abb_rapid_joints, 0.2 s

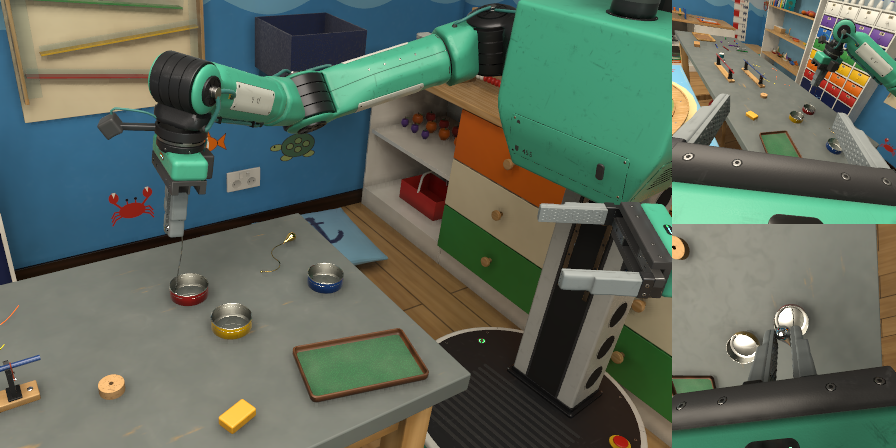R joints 72 20 -47 64 -129 105 39, 777 -209 916, 14 -1 -99, -18 -98 -2, 15. L joints 11 37 9 135 -108 53 -6, 530 238 1046, 73 -68 -7, -67 -73 7, 110. Torso joints 540. Camera 1083 517 1386, -55 -66 -51, -79 61 7
T_ROB_R: MoveAbsJ [71.8,19.6,-47.2,63.8,-128.6,105.3,39.3], vmax, fine, tool0;
T_ROB_R: g_MoveTo 14.8;
T_ROB_L: MoveAbsJ [10.8,37.3,9.0,135.0,-107.7,53.5,-5.8], vmax, fine, tool0;
T_ROB_L: g_MoveTo 110.0;
Set_torso [539.9];

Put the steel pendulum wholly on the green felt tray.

T_ROB_R: MoveAbsJ [75.3,19.9,-49.4,65.6,-124.8,105.8,36.5], vmax, fine, tool0;
T_ROB_R: g_MoveTo 11.2;
T_ROB_L: MoveAbsJ [10.9,37.3,9.0,135.0,-107.7,53.5,-5.7], vmax, fine, tool0;
